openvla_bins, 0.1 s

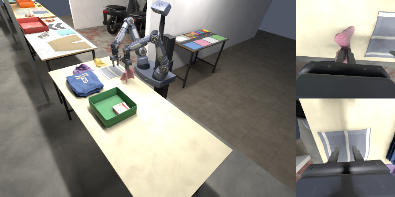R -365 -377 1834, -8 76 64, -76 37 -53, 43. L -225 -307 1719, -8 76 65, -64 -54 55, 10. Base. Camera 1045, 8 -76 -64

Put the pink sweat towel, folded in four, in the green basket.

128 128 128 128 128 128 101 128 128 128 128 128 128 15 128 128 128
